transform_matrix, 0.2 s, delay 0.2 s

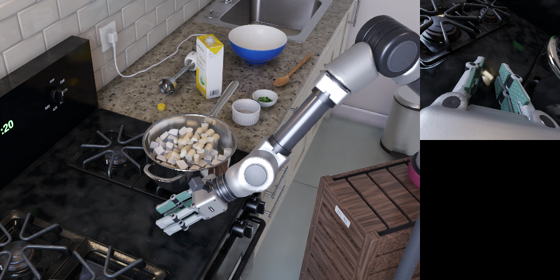R 272 742 40, 23 79 -57, 96 -27 2, 34. Camera -499 938 879, 74 -28 -61, -34 -94 2
matrix: 0.141 0.962 0.233 0.272 0.551 -0.272 0.789 0.742 0.822 0.017 -0.569 0.040; gripper: 0.034

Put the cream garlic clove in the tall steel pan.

matrix: 0.142 0.962 0.233 0.274 0.551 -0.272 0.789 0.745 0.822 0.016 -0.569 0.033
